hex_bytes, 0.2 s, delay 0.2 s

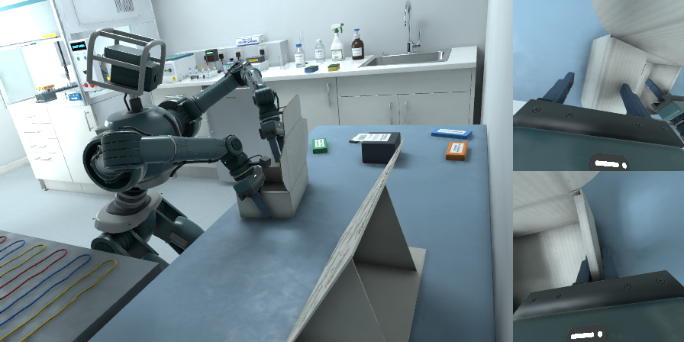R -47 524 991, 39 91 -14, -30 -2 -96, 16. L 14 458 1219, 15 91 -39, -27 -34 -90, 85. Base. Camera 546, -6 37 93, 99 15 0

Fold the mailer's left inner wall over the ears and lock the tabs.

800800800800800800DB97F786D8378327F5827529800800800
